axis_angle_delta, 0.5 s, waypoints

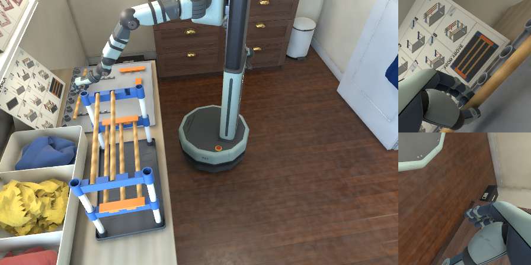R -96 -347 558, -15 -52 -84, 96 12 -25, 81, tips 13 -10 103, 18 89 104, 3 90 105, -11 90 102. L 612 502 863, 31 14 -94, -86 -38 -34, 11, tips 12 -28 104, 20 -51 106, 5 -52 105, -8 -34 49. Base. Camera -304 1490 1854, 18 -65 -74, -96 -27 0

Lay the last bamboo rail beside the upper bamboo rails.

right position: 0.0 0.0 0.0; rotation: -0.90 -0.43 0.05 0.1
left position: -2.8 3.1 8.9; rotation: -0.25 0.70 -0.67 4.9; gripper: 0.0; thumb: 0.1 -1.3 -0.4; index: -0.1 0.8 -0.3; middle: -0.1 0.6 -0.3; ring: 0.0 -0.1 -0.2
base: 0.0 0.0 0.0
